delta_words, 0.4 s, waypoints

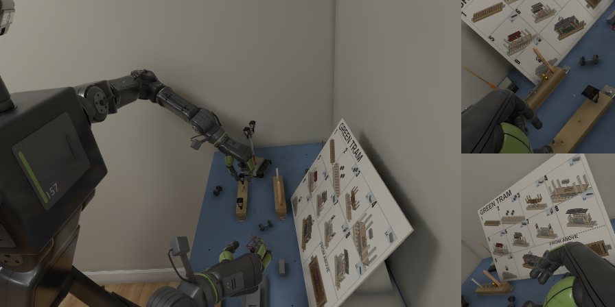R -39 504 483, 9 35 93, 100 0 -10, 30, tips 15 24 124, 24 69 125, 6 69 126, -10 40 66, -21 39 59. L -42 573 843, 5 100 -3, -93 6 37, 14, tips 15 -27 124, 15 -67 125, 6 -44 74, -10 -40 66, -21 -39 59. Base. Camera 635, -7 49 87, 99 14 0

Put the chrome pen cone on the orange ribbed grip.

R left 1 open 1t500500500i500500500m500500500r500500500l500500500 L down 3 near 1 tipaway 0 open 1t500501500i500499500m500500500r500499500l500500501 B500501500
